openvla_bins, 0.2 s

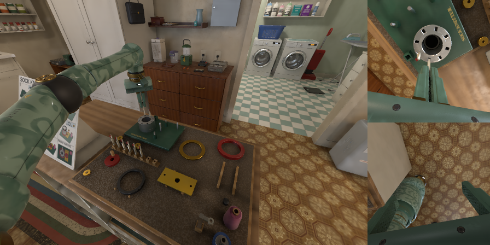R 447 174 162, 0 80 60, 91 25 -33, 110. L -194 -86 653, 1 80 61, -94 22 -28, 4. Base. Camera 469, 0 -80 -60

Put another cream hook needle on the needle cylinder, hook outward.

128 128 128 128 128 128 255 128 130 130 128 128 128 0 128 128 128
